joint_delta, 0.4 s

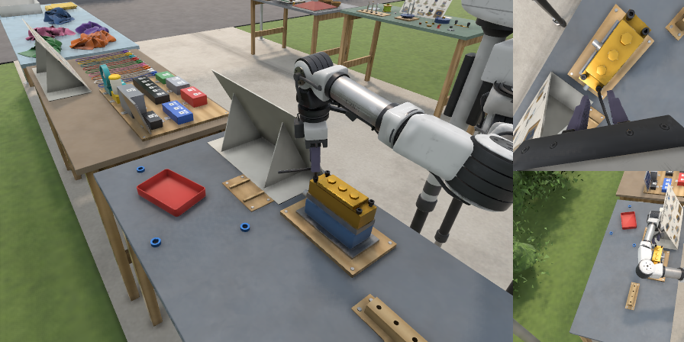R joints -19 103 78 112 68 99 124, 565 -263 182, -9 6 -99, 63 77 -1, 32. Torso joints 609. Base. Camera 1080 206 639, -48 -66 -58, -81 59 0

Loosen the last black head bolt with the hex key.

R494484512497499485475468 B500500500
